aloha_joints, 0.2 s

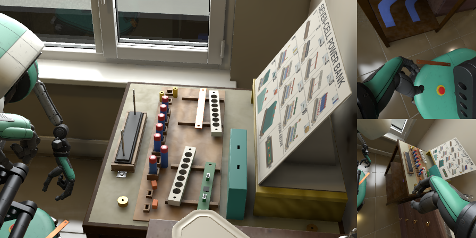R joints 118 73 -22 108 123 -115 2, 390 -301 1021, 1 -1 -100, 60 80 -1, 18, tips 15 30 124, 24 63 125, 7 63 125, -10 40 66, -22 39 60. L joints -26 65 -13 110 90 -27 0, 197 240 353, -54 -55 -64, -82 17 54, 40, tips 15 -19 125, 24 -74 125, 6 -74 125, -10 -40 66, -22 -40 59. Torso joints 23. Base. Camera 789 -1021 1714, -9 79 -61, 99 11 0
[-0.455, 1.132, -0.220, 1.922, 1.566, -0.467, 0.005, 0.41, 0.015, -0.019, 0.125, 0.024, -0.074, 0.125, 0.006, -0.074, 0.125, -0.010, -0.040, 0.066, -0.022, -0.040, 0.059, 2.053, 1.267, -0.381, 1.885, 2.142, -2.006, 0.028, 0.19, 0.015, 0.030, 0.124, 0.024, 0.063, 0.125, 0.007, 0.063, 0.125, -0.010, 0.040, 0.066, -0.022, 0.039, 0.060, 0.023, 0.000, 0.000, 0.000]

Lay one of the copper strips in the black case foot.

[-0.343, 1.122, -0.289, 1.900, 1.438, -0.535, 0.240, 0.42, 0.015, -0.019, 0.125, 0.024, -0.074, 0.125, 0.006, -0.074, 0.125, -0.010, -0.040, 0.066, -0.021, -0.040, 0.059, 2.054, 1.267, -0.382, 1.885, 2.142, -2.006, 0.028, 0.18, 0.015, 0.030, 0.124, 0.024, 0.063, 0.125, 0.007, 0.063, 0.125, -0.010, 0.040, 0.066, -0.021, 0.039, 0.060, 0.023, 0.000, 0.000, 0.000]
